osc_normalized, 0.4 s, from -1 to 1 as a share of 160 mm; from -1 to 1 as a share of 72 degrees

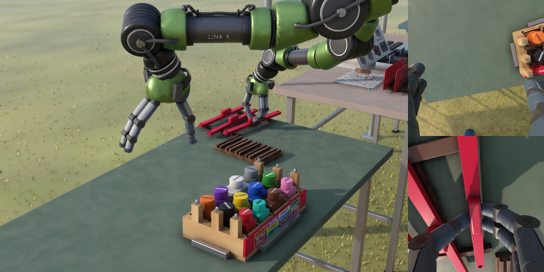R 326 -693 819, 10 9 -99, -57 82 2, 8, tips 0 -13 144, 12 12 146, -12 12 147. L 736 87 1092, 17 -2 -99, -92 -36 -15, 126, tips 0 75 145, 12 -74 147, -12 -74 147. Base. Camera 829 1111 1529, -16 -91 -39, -98 18 -1

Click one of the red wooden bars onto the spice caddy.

[0.053, 0.139, 0.380, -0.068, -0.017, 0.312, 1.00, 0.000, 0.000, 0.000, 0.000, 0.000, 0.000, 0.000, 0.000, 0.000, 0.000, 0.000, 0.000, 0.000, 0.000, 0.000, -1.00, 0.000, 0.000, 0.000, 0.000, 0.000, 0.000, 0.000, 0.000, 0.000, 0.000, 0.000, 0.000]
